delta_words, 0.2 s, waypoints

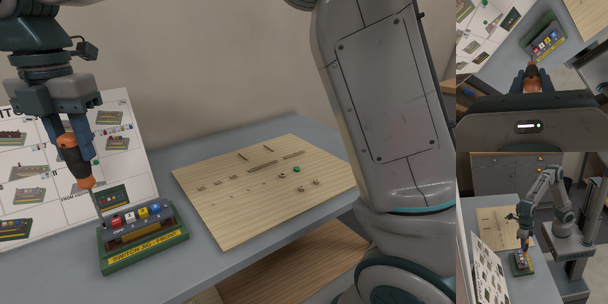R -256 186 347, 0 100 -3, 99 0 -14, 31. Camera 1270, -2 49 87, 100 4 0

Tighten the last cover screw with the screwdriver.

R right 2 down 5 cw 26 close 10
